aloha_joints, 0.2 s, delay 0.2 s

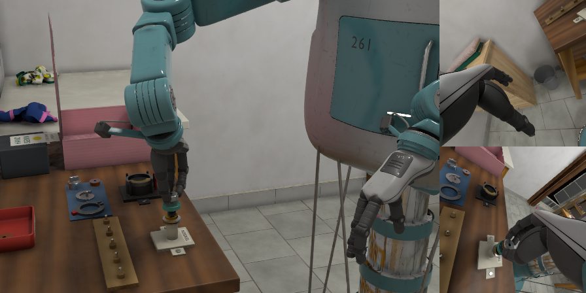R joints 79 26 -102 76 93 -104 -160, 415 -227 900, 0 0 -100, -85 -53 0, 19, tips 15 30 124, 24 64 125, 6 63 125. L joints -4 25 -47 141 -19 -93 49, 280 119 899, 0 0 -100, -100 0 0, 96, tips 15 12 123, 21 -106 124, 4 -106 125. Torso joints 381. Camera 952 517 1306, -62 -71 -33, -75 66 0
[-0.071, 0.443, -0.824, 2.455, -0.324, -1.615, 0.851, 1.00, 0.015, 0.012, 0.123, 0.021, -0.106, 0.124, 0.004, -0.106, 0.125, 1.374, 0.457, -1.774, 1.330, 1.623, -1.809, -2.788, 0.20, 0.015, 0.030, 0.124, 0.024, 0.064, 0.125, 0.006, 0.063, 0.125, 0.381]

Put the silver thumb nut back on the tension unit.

[-0.071, 0.442, -0.824, 2.455, -0.324, -1.616, 0.851, 1.00, 0.015, 0.012, 0.123, 0.021, -0.106, 0.124, 0.004, -0.106, 0.125, 1.354, 0.466, -1.742, 1.284, 1.666, -1.801, -2.725, 0.04, 0.015, 0.043, 0.120, 0.022, 0.057, 0.123, 0.006, 0.056, 0.122, 0.381]
